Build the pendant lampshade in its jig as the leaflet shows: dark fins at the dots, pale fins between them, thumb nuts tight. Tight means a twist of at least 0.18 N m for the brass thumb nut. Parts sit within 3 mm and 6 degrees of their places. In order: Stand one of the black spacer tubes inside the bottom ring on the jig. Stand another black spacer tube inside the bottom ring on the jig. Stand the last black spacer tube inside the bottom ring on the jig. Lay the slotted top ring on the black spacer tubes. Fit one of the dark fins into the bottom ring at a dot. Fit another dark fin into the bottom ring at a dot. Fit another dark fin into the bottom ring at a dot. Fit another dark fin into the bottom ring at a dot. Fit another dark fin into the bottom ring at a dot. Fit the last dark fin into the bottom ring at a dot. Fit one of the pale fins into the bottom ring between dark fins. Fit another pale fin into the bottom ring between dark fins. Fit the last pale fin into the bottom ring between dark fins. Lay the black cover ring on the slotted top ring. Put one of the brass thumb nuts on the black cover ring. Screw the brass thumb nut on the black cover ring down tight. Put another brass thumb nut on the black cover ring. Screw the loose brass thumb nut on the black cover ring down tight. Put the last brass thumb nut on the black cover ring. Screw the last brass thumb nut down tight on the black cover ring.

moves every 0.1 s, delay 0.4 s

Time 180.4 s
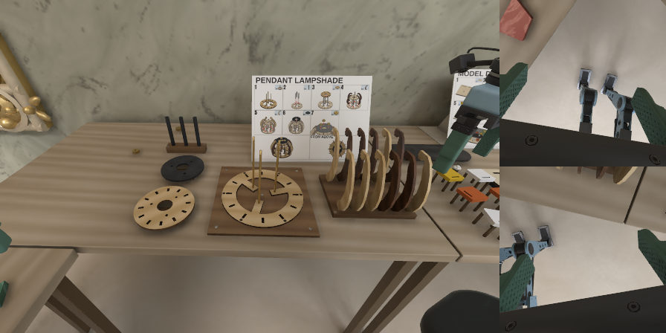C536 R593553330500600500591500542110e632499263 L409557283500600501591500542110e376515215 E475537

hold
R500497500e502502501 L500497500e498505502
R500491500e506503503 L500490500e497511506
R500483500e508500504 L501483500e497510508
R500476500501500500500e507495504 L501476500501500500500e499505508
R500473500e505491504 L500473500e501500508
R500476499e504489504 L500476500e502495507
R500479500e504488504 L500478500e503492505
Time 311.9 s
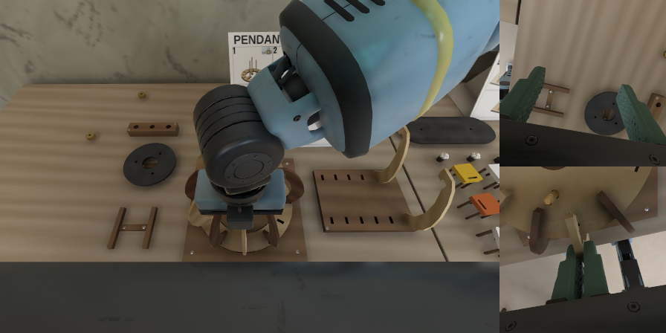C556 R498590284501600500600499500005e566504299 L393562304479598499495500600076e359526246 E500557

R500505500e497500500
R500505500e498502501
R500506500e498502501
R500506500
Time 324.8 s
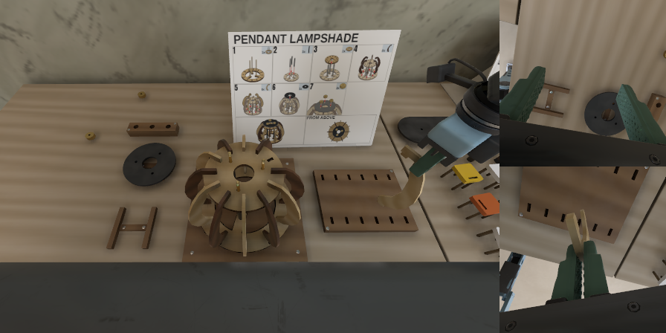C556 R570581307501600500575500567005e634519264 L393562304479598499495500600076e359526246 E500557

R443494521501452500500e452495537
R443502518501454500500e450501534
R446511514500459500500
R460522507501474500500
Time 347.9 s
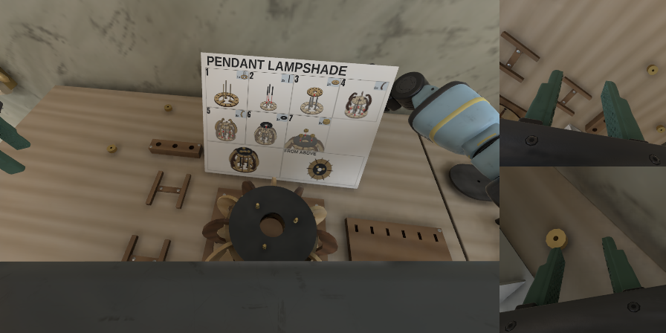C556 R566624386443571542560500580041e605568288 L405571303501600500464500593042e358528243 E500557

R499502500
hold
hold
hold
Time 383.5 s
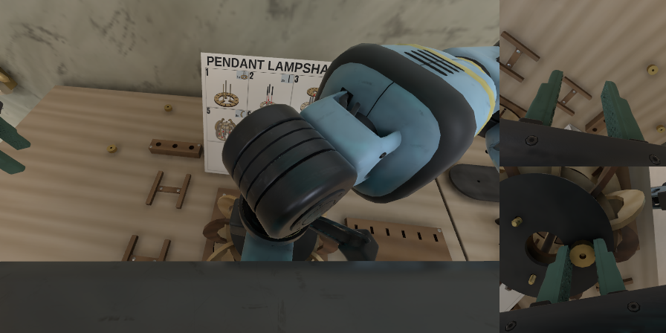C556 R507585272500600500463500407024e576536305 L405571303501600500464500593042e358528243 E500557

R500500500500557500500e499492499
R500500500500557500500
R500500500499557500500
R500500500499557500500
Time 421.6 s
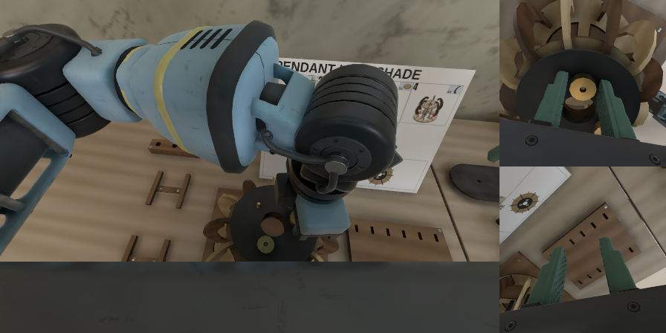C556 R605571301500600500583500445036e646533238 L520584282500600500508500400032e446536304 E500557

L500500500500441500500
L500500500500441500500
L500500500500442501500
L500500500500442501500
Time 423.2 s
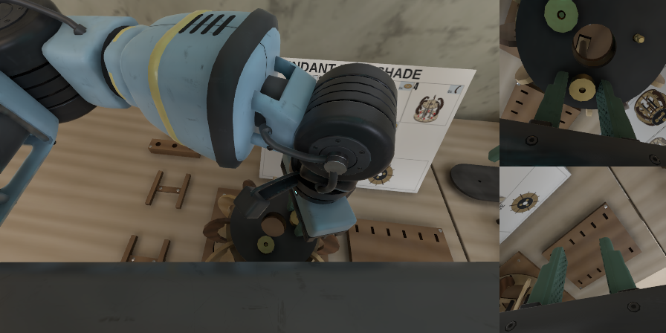C556 R605570301500600500583500445036e646533238 L520583282500600500460500592032e446529304 E500557

L500500500500442501500
L500500500499442501500
L500500500500442500500
L500500501501457500500
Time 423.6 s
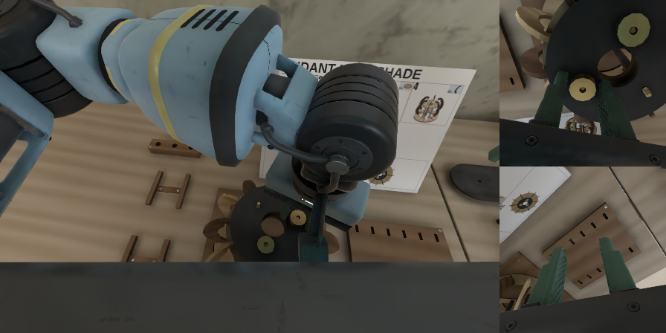C556 R605570301500600500583500445036e646533238 L520583282500600500404500526032e446526304 E500557

L500500500500481500500
hold
hold
L500500500500493500500
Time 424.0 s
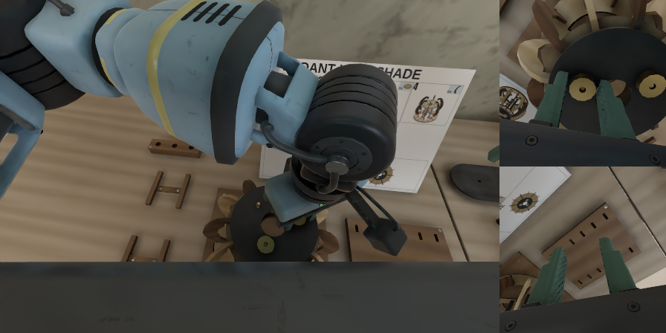C556 R605571301500600500583500445036e646533238 L520583282500600500417500445032e446523303 E500557

L500500500500487500468
L500500500500491500500
hold
hold
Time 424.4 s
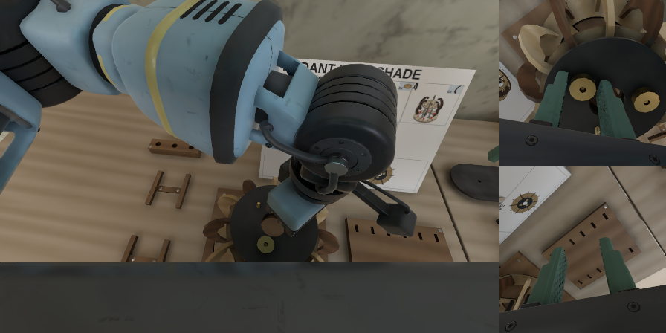C556 R605571301500600500583500445036e646533238 L520584282500600500423500436032e446523303 E500557

L500500500500504500500
L500500500500525500500
L500500500500547500500
L500500500500557500500
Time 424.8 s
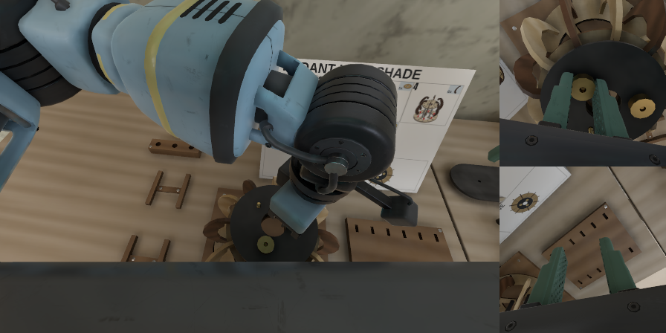C556 R605571301500600500583500445036e646533238 L520584282500600500431500428022e446523303 E500557

L500500500500559500500
L500500500500559500500e499504501
L500500500500559499500
L500500500500558499500
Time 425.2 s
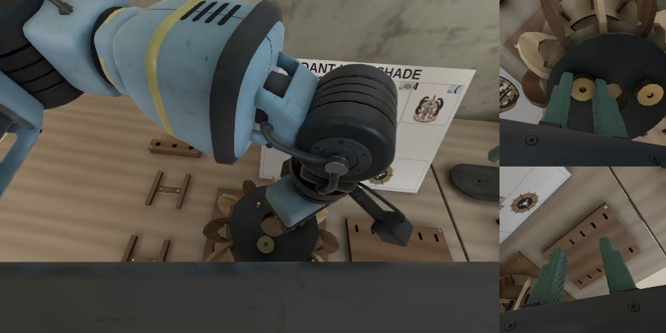C556 R605571301500600500583500445036e646533238 L520584282500600500405500468022e446526304 E500557

L500500500500559499500
L500500500499558499500
L500500500499557499500
L500500500499556499500
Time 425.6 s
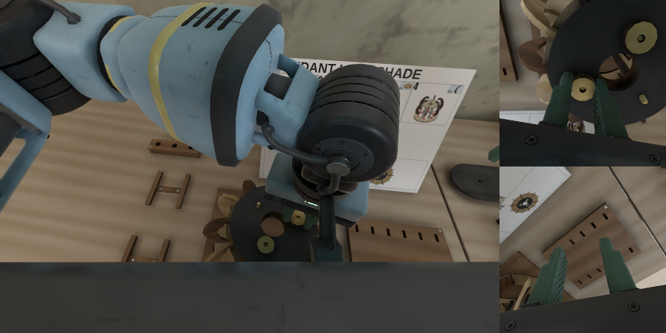C556 R605570301500600500583500445036e646533238 L520583282500600500416500554022e446528304 E500557

L500500500499556499500
L500500500499557499500
L500500500499556499500e499502500
L500500500499556499500
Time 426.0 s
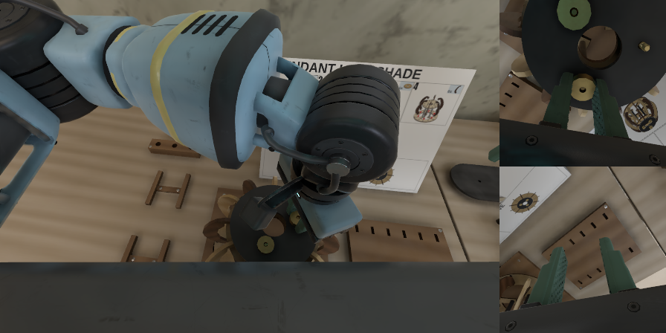C556 R605570301500600500583500445036e646533238 L520583282500600500487500599022e446531304 E500557

L500500500499556499500
L500500500500556500500
L500500500500556500500
L500500499500555499500
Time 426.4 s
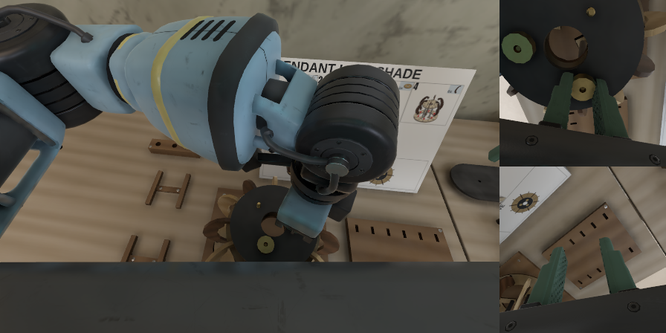C556 R605571301500600500583500445036e646533238 L520584282500600500567500574022e446532304 E500557

L500500499500556499500
L500500499499556500500
L500500500499556500500
L500500500499556499500
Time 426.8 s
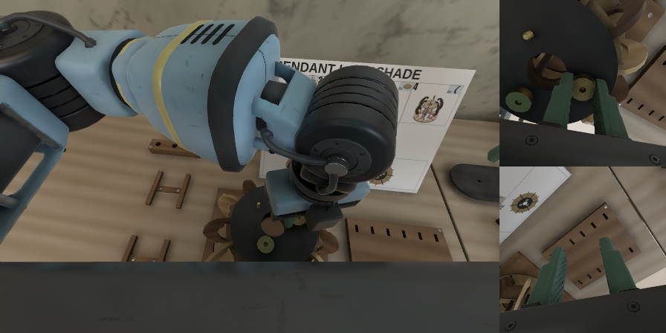C556 R605571301500600500583500445036e646533238 L520584282500600500600500499022e446534304 E500557

L500500500499556499500
L500500500500549499510
L500500499500528499500
L500500499499509500500
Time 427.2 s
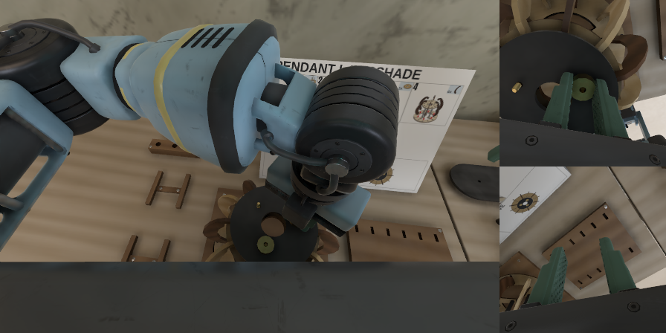C556 R605571301500600500583500445036e646533238 L520584282500600500565500424022e446536304 E500557

hold
L500500500500492500500
L500500500500470500500
L500500500500450500500e499494500
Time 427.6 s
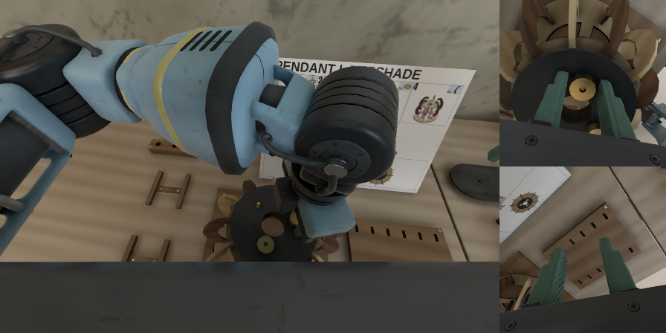C556 R605571301500600500583500445036e646533238 L520584282500600500514500401032e446537304 E500557

L500500500500442501500
L500500500500442501500
L500500501500442500500
L500500501500441500500
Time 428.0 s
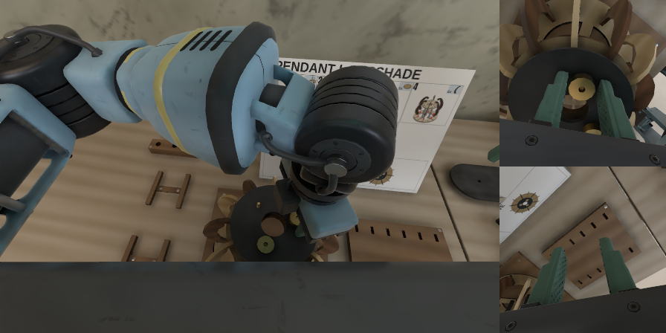C556 R605571301500600500583500445036e646533238 L520584282500600500542500409032e446536304 E500557

L500500500500442501500
L500499500500442501500
L500500500500442500500
L500500500500442500500
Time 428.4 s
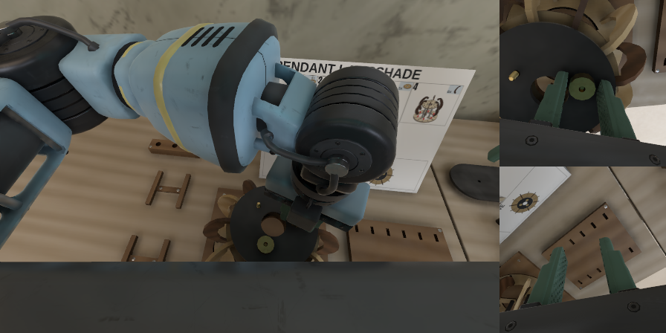C556 R605571301500600500583500445036e646533238 L520584282500600500597500476032e446534304 E500557

L500500500500441500500e499494500
L500500500500441501500
L500500500500441501500
L500500500500442500500
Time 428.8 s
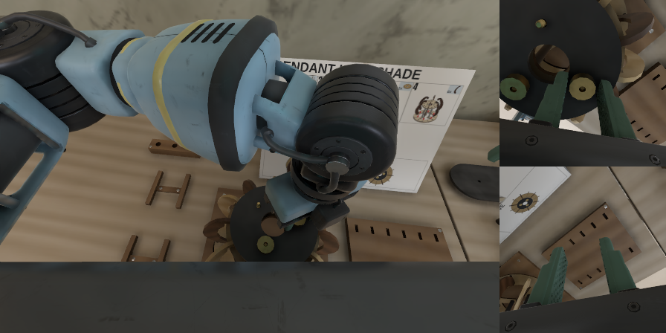C556 R605571301500600500583500445036e646533238 L520584282500600500580500560032e446533304 E500557

L500500500500442500500
L500500500500441501500
L500500500500441501500e501491499
L500500500500442501500
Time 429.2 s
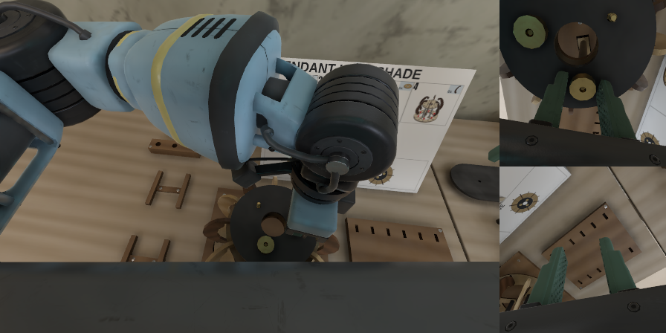C556 R605570301500600500583500445036e646533238 L520584282500600500503500600032e446531304 E500557

L500500500500442501500
L500500500501442501500
L500500500501442500500
L500500500500442500500
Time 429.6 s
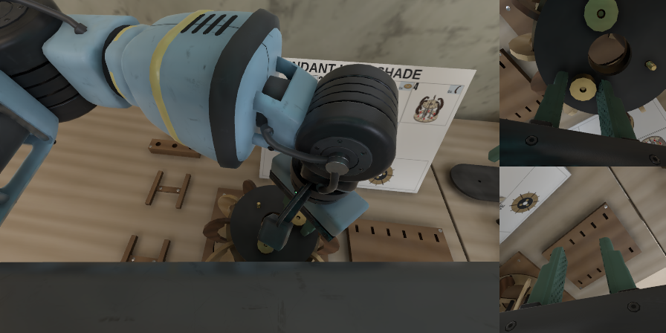C556 R605570301500600500583500445036e646533238 L520584282500600500424500565032e446528304 E500557

L499500500500441500500
L500500500500449500500
L500500500500471500500
L500500500
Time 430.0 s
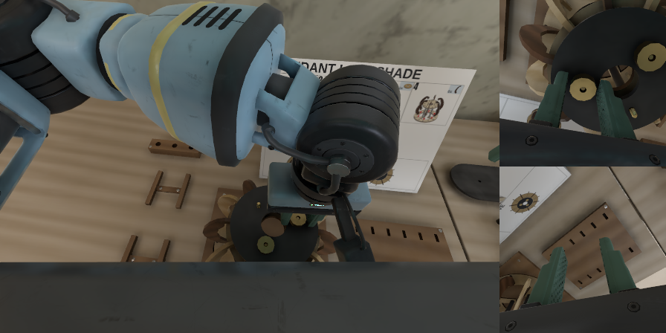C556 R605570301500600500583500445036e646533238 L520584282500600500402500482032e446525303 E500557

hold
hold
L500500500500497500468
L500500500500499500500
